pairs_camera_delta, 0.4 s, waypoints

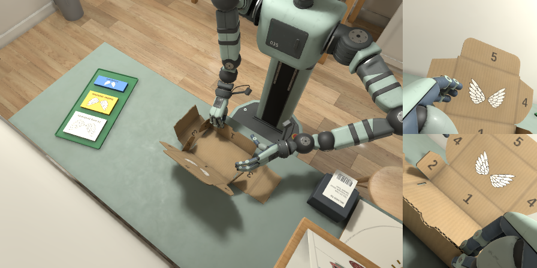R 81 -35 1134, 14 69 71, -57 64 -51, 0, tips 14 33 104, 18 42 106, 6 43 104, -10 42 101. L 144 54 986, -85 -23 47, 47 -73 50, 81, tips 12 26 94, 18 -104 95, 4 -105 96, -10 -105 93. Base. Camera 1878, -3 -48 -88

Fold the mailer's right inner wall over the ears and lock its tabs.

R: position x=-6 y=+14 z=+5 rotation rx=+5.4 ry=+2.6 rz=-1.5 thumb thumb_x=+4 thumb_y=+37 thumb_z=-23 index index_x=-3 index_y=-22 index_z=-13 middle middle_x=-1 middle_y=-9 middle_z=-5 ring ring_x=+1 ring_y=-3 ring_z=-2 | L: position x=-1 y=+2 z=+0 rotation rx=+0.1 ry=+0.1 rz=-0.1 thumb thumb_x=+0 thumb_y=+0 thumb_z=+0 index index_x=+0 index_y=+0 index_z=+1 middle middle_x=+0 middle_y=+0 middle_z=+0 ring ring_x=+0 ring_y=+0 ring_z=+0 | base forward=+0 left=+0 turn_left=+0.0
